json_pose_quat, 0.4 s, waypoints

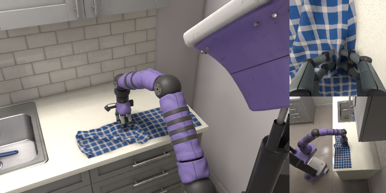R 406 -458 927, 0 0 -100, 52 -85 0, 12, tips 18 -14 146, 18 14 146, -18 14 146, -18 -16 146. Camera 168 629 1860, 10 -82 -57, -99 -12 0
{"arm": {"position": [0.406, -0.458, 0.927], "rotation": [0.001, -0.962, -0.272, 0.000], "gripper": 0.012, "thumb": [0.018, -0.014, 0.146], "index": [0.018, 0.014, 0.146], "middle": [-0.018, 0.014, 0.146], "ring": [-0.018, -0.016, 0.146]}}

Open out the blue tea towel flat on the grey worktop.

{"arm": {"position": [0.406, -0.458, 0.934], "gripper": 0.018, "thumb": [0.018, -0.017, 0.146], "index": [0.018, 0.017, 0.147], "middle": [-0.018, 0.017, 0.147], "ring": [-0.018, -0.017, 0.146]}}
